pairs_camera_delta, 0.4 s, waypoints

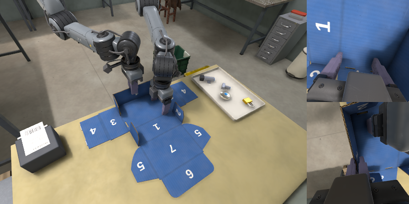R -86 -53 687, -2 67 74, 51 65 -57, 10. L 27 12 702, -4 65 76, -52 -67 54, 79. Base. Camera 555, 4 -65 -76

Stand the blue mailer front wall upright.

R: position x=-2 y=+0 z=+2 rotation rx=+0.9 ry=-0.6 rz=+0.6 grip=-10 | L: position x=-2 y=+3 z=+9 rotation rx=-0.2 ry=+0.0 rz=-0.2 grip=+1 | base forward=+0 left=+0 turn_left=+0.0
